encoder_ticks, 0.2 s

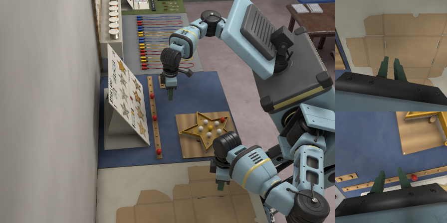R joints 132 39 -101 99 97 -84 54, 536 -190 87, 0 0 -100, -8 100 0, 35. L joints 139 80 -98 135 -82 94 -132, 361 338 112, -1 0 -100, 13 99 0, 16. Torso joints 325. Base. Camera 569 1186 1222, -1 -74 -67, -100 0 1
3555,2489,903,3170,3153,1087,2662,35,3625,2953,930,3586,1113,3113,548,16,325,0,0,2048

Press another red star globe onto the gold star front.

3557,2492,888,3056,3163,1091,2566,35,3627,2953,931,3586,1114,3114,548,16,324,0,0,2048
